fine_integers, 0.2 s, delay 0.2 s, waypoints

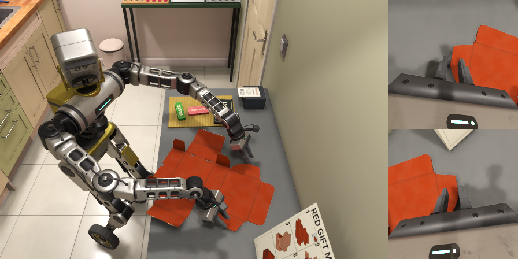R 713 -159 47, 55 9 -83, 1 -99 -10, 24. L 711 165 47, 55 -8 -83, 0 -100 10, 24. Base. Camera 824 -672 1053, -29 64 -71, 91 42 0
71345,-15925,4692,-29112,287,-8716,2401,71057,16457,4747,29212,460,8758,2400,0,0,0

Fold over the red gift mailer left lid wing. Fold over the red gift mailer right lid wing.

71924,-15707,3855,-29072,293,-8813,2401,71600,16275,3911,29159,469,8833,2400,60,0,0
